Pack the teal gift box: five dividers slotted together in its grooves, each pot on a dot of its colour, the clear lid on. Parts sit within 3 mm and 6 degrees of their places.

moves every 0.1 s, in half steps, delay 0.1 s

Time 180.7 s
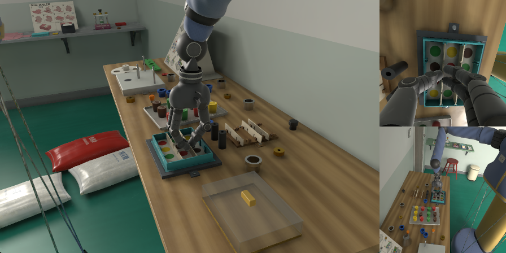C526 R495603437492600497406492467000t500490676i515510678m485510678e528458353

Rt500498500i500502500m500502500
Rt500497500i500503500m500503500
hold
hold
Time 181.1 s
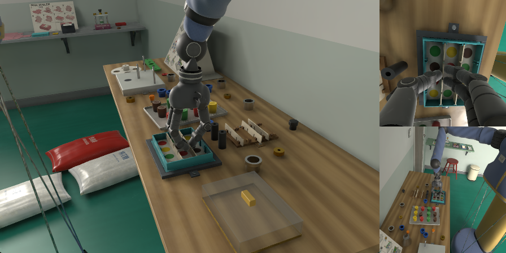C526 R495604437492600497406492467002t500487676i515512678m485512678e528459353

R498490500t500499500
R498482500t500499500m500501500
R498472502i500501500
R498464502t500501500i500499500m500499500
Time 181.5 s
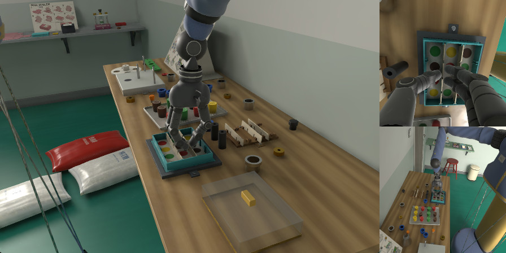C526 R495602437492600497406492467005t500485676i515513678m485513678e528458353

R510452507t500502499m500498499
R529444514t500501500i500499500m500499500
R559454525e502470504
R582474534e507474522
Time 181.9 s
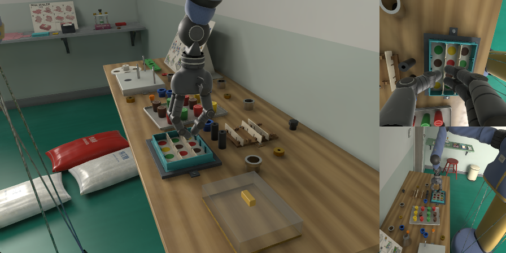C526 R499593438493600498406492467004t500486676i515513678m485513678e528453351

R594488541
R596496539
R598494541500500498500
R596498539e510494545
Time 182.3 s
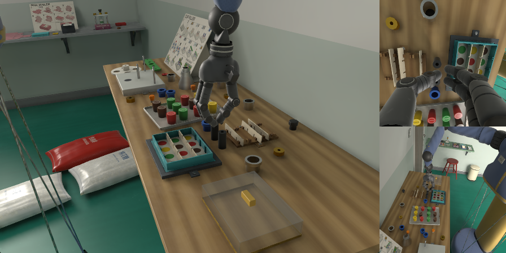C526 R518589447492600497406491467004t500486676i515513678m485513678e530449356

R594504539
R590516539
R565530527500500496500
R533534516
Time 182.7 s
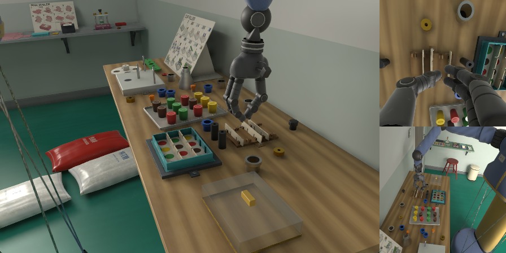C526 R539591455492600497406491467004t500486676i515513678m485513678e532449367

R510526505
R500508500
hold
hold
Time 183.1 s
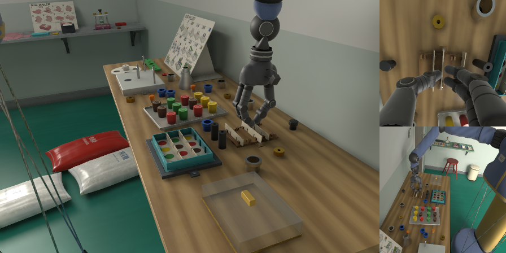C526 R544597457493600497406492467004t500486676i515513678m485513678e532452370

R498510498
R500522498
R498528498
R496522500
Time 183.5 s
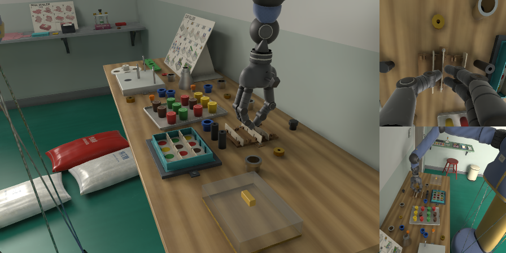C526 R545600457493600497406493467004t500486676i515513678m485513678e532454371

R494514500
R492506500
hold
Rt500499501
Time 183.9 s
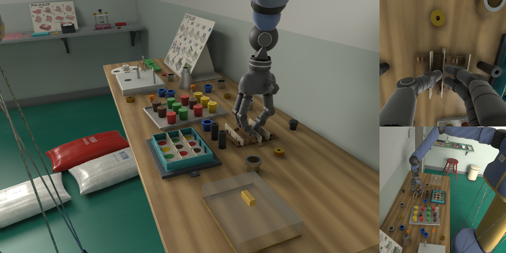C526 R544604457493600497406493467003t500487676i515513678m485513678e532456371

Rt500503500i500496500m500496500
Rt500504500i500495500m500495500
Rt500505500i500495500m500495500
Rt500502499i500499499m500499499
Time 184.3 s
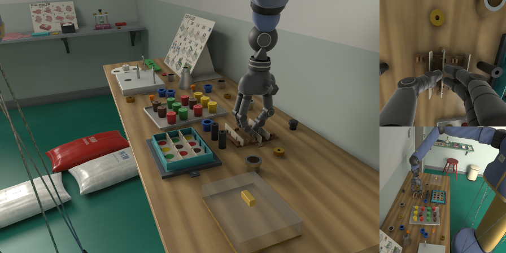C526 R544604457493600497406493467000t500488677i515511678m485511678e532456371

Rt500505497i500497498m500497498
R498498500t500509496i500494497m500494497
Rt500509496i500493497m500493497
R498494500t500509496i500493497m500493497
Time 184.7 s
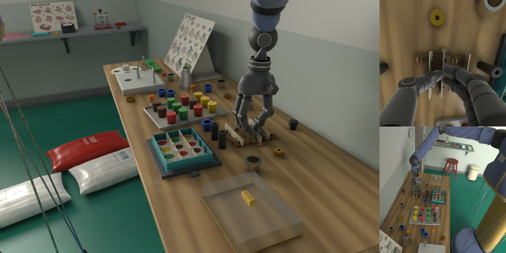C526 R544604456493600497406493467000t500489676i515510678m485510678e532456371

R496486500i500492497m500492497
R496476500e500486496
R498464500e500482494
R498454500500502500500e500480492
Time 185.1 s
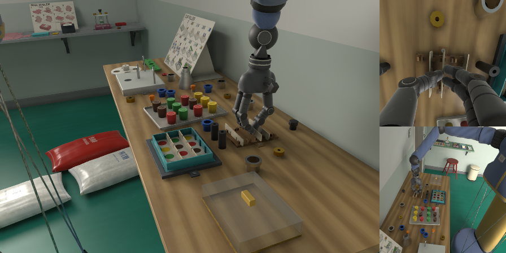C526 R544602456493600497406493467000t500490676i515510678m485510678e532455370

R494452498500514500500e499484484
R486454495500526500500e497484478
R475458489500534500500e494494464
R461464482500538502500e492500458
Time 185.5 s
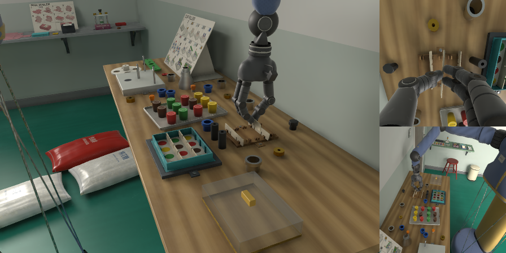C526 R543592456494600498403493477000t500490676i515510678m485510678e531450366

R451478473500538502500e490506453
R449484473500538500500e490502457
R445498471500540502500
R447496473500540502500
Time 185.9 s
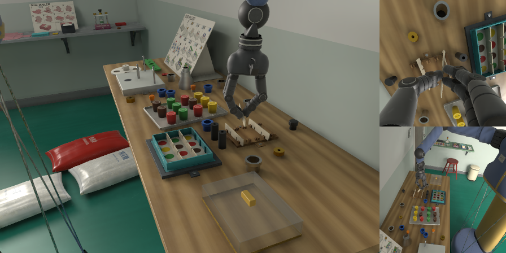C526 R534587451493600501400493505000t500490676i515510678m485510678e530450356

R447498471500538502500
R447496471500538500500
R447498473500538500500
R447498473500540500500e486508459
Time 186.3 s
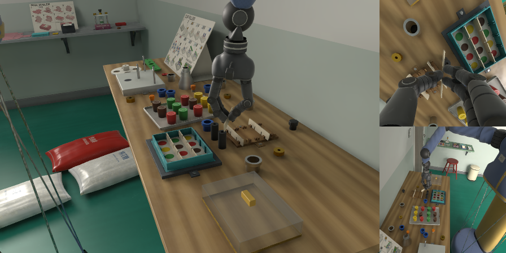C526 R523587445493600503406493534000t500490676i515510678m485510678e527452346

R447496473500540502500e486504459
R447496473500538502500e486506463
R447498473500538500500e484510459
R445498471500538500500e484508463
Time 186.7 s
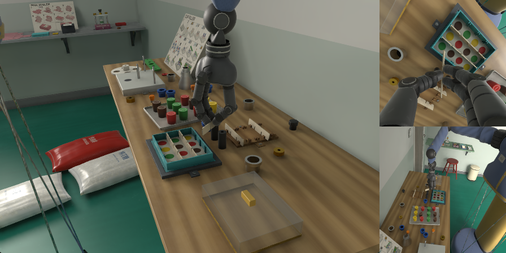C526 R512587439494600505420492560000t500490676i515510678m485510678e524453338

R445498471500538502500
R447500473500538502500
R447504473500540502500
R449512475500538500500
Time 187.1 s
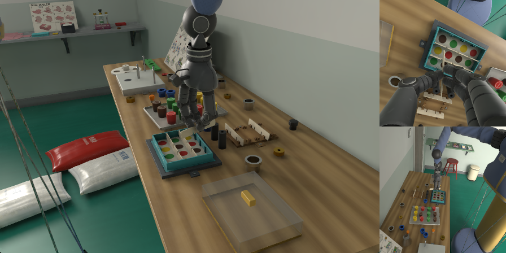C526 R501587432495600506441492580000t500490676i515510678m485510678e521455331

R461522480500534500500
R473530487500530500500
R484528495500518500500
R494522500
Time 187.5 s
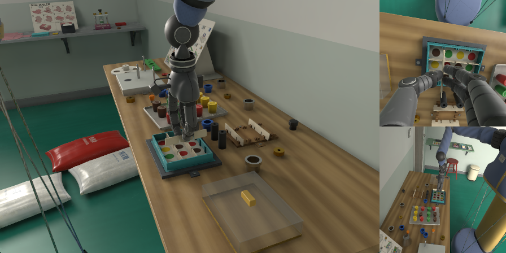C526 R493592428497600507464492593000t500490676i515510678m485510678e519459328

R496512500e500500498
hold
hold
R498496500
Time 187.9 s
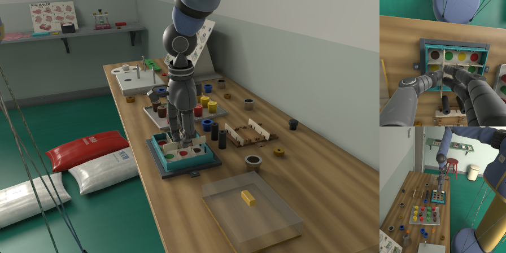C526 R493596428498600508467492594000t500490676i515510678m485510678e519460328

hold
R498500500502502500500
R496502498
R496504498
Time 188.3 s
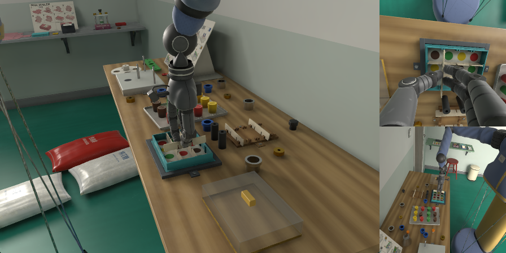C526 R493596427498600508467492594000t500490676i515510678m485510678e519460328

R496506500
R496508502
R498508502
R498508500
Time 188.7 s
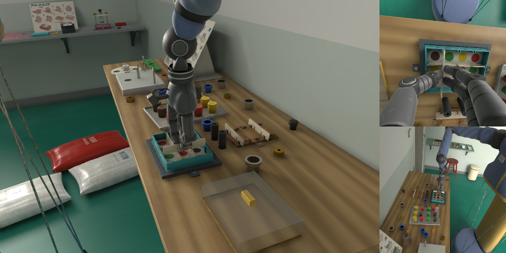C526 R492598427497600508467491594000t500490676i515510678m485510678e519461328

R498508500
R496510500
R496510500
R498496500
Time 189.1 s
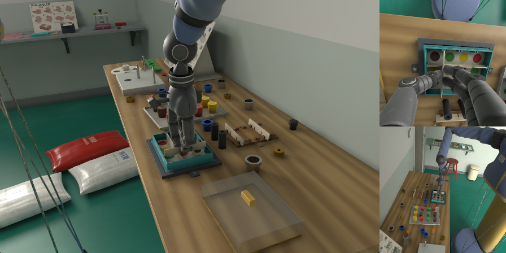C526 R492600427498600509467491594000t500490676i515509677m485510678e519462328

hold
hold
hold
hold
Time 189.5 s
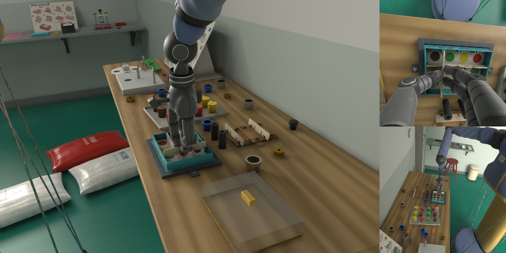C526 R493600427497600509467491594000t500489676i515510678m485510678e519462328

hold
R496498500t500506497i500495498m500495498
Rt500502499i500499499m500499499
Rt500499500i500501500m500501500
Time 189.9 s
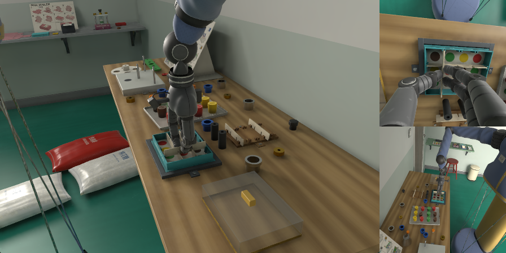C526 R492600427498600509467491594000t500489676i515510678m485510678e519462328

Rt500498500i500502500m500502500
Rt500497500i500503500m500503500
Rt500497500i500503500m500503500
Ri500503500
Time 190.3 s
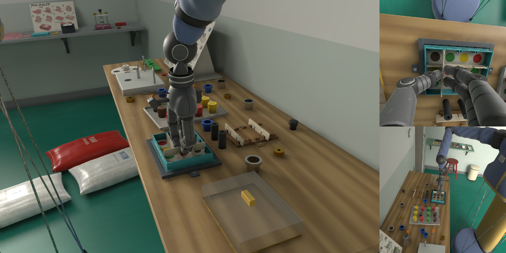C526 R492600427498600509467491594004t500486676i515512677m485513678e519463328

hold
hold
hold
R496488502t500499500m500501500
R496478502
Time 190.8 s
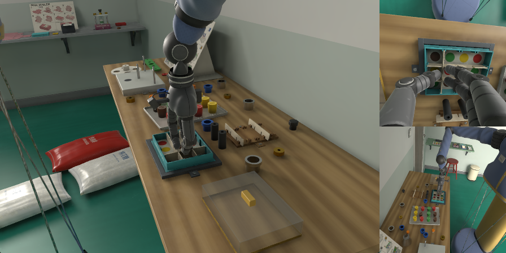C526 R492600427498600508467491594007t500485677i515514678m485514678e519463328

R498468500
R502462502500498500500t500502500i500498500m500498500
R512464509500488500500t500503499i500499500m500498499
R521470515498476500500t500502500i500498500m500498500
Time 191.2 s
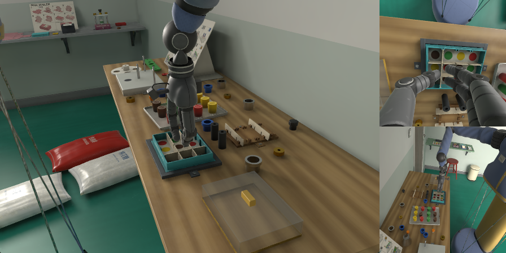C526 R493593427497600509466491593007t500485676i515514678m485514678e518460326

R535480522498470500500t500502499m500498499
R547488528498466500500t500500501m500499501e515484527
R550494531500464500500t500502499i500499499m500498499
R550494533500464500500t500499500i500501500m500501500
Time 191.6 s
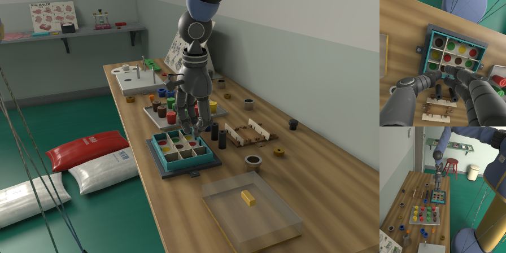C526 R502590433495600507445492583003t500486676i515512678m485512678e521457330

R547496528500464500500t500499500i500500501m500501500
R548496531500464498500t500499501m500501501
R548496531500466498500
R548496531500466498500e516488543
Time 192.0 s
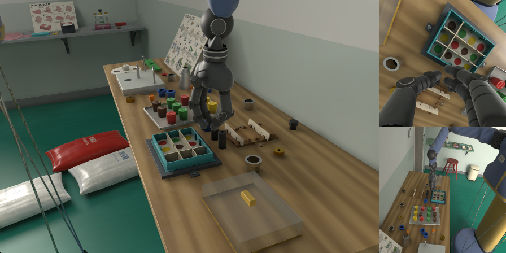C526 R513590439493600506425491565004t500486676i515513678m485513678e524456337

R548498531500464498500e516486543
R548498531500464498500e514492541
R549496529498464498500e512498537
R549496529500464498500e512500541
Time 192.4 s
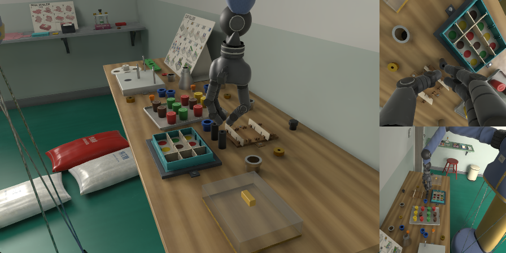C526 R524590446492600504410492542004t500486677i515512678m485513678e527453346

R546498530500466498500e512496543
R548496531500466498500e513492549
R548496531500464498500
R548498531500464498500
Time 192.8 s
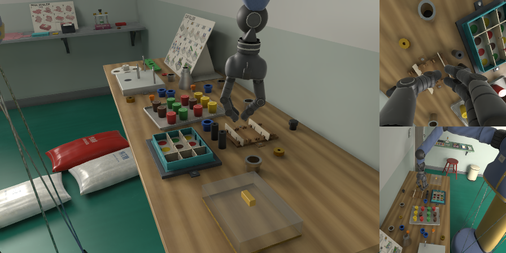C526 R535590452492600501402492517004t500486677i515512678m485513678e530452356

R546498530500464498500
R547506528500464498500
R543516526500466498500
R535526522500466498500
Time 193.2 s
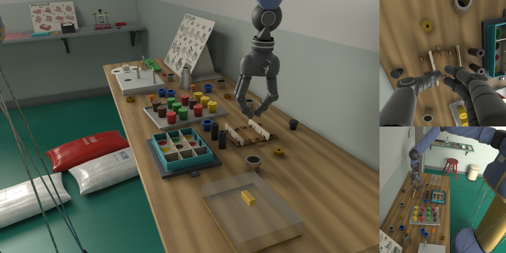C526 R546591459492600499401492490004t500486677i515512678m485513678e531451366

R519528515500468498500e506506544
R508522506500472498500
R500510502500484498500
hold
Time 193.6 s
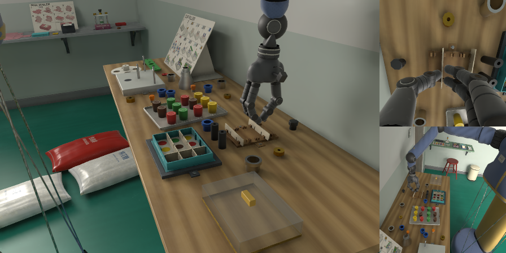C526 R550597461493600498406492468004t500486677i515512678m485513678e533451375

hold
R498506500500500500500
R498518500
R496524500
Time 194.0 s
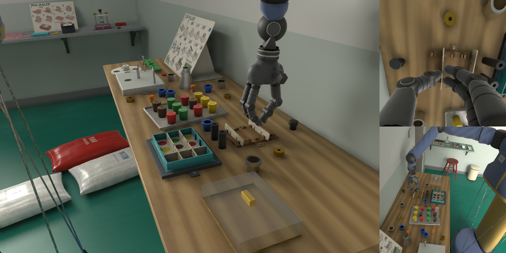C526 R550599461493600498406492467004t500486677i515512678m485513678e533452375

R494522500
R494516500
R496506500
R496498500
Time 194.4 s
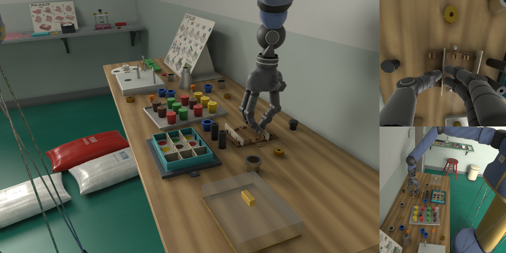C526 R550603461493600497406492467004t500486677i515512678m485513678e533455377

Rt500504500i500495500m500495500
Rt500505500
Rt500505500i500495500m500495500
Rt500503498i500498498m500498498
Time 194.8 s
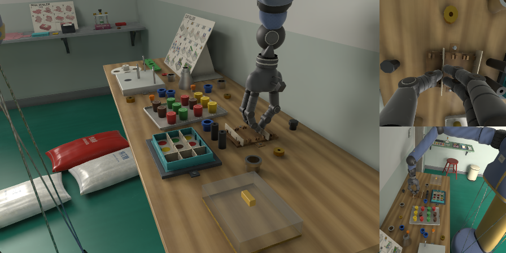C526 R550603461493600498406493467000t500488677i515510679m485510679e532455377

Rt500506496i500495497m500495497
Rt500509495i500493496m500493496
hold
Rt500509496i500493497
R498486500
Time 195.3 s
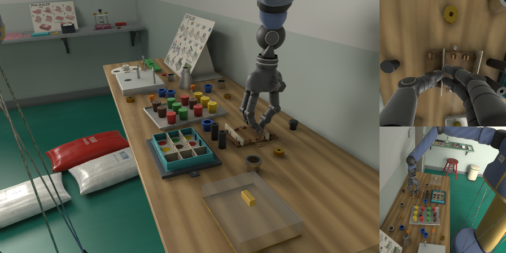C526 R550603461493600498406492467000t500489676i515509678m485510678e532455377

R498474500
R498464500
R494458500500502500500
R490452499500512500500
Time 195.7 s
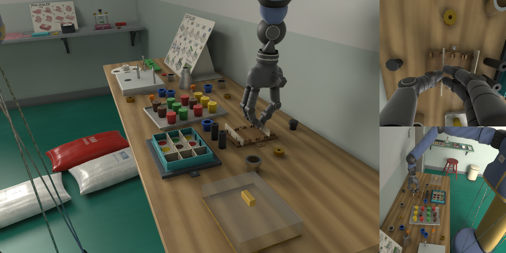C526 R550599461493600498406493467000t500489676i515509678m485509678e532453375

R484450499500526500500
R468456492500534500500e497486472
R450466489498536500500
R441476489500538502500
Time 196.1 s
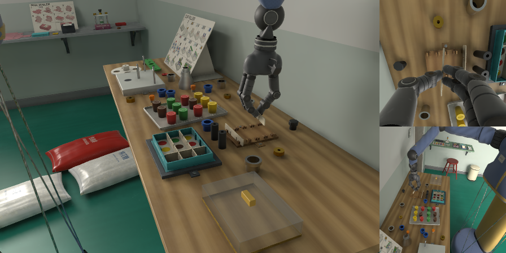C526 R546590460493600499402493483000t500489676i515509678m485509678e532449369

R437488489500540502500
R435496485500540502500
R435498487500538502500
R435498485500538502500
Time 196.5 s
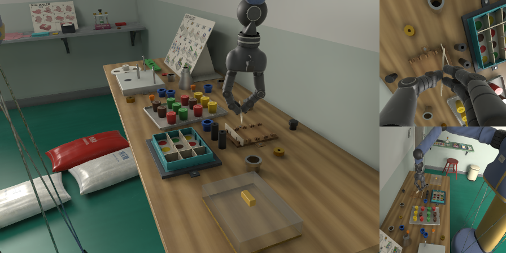C526 R533587457493600501401493513000t500489676i515509678m485509678e531451361

R437496487500538500500e493510474
R435496487500538500500e493510476
R435498487500540502500e493510476
R435498485500540502500
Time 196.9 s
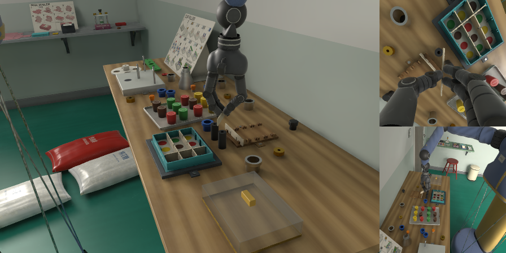C526 R520587454494600503409493540000t500489676i515509678m485509678e529453355

R435498487500538502500
R437498487500538500500
R435498485500540500500
R435498485500540502500
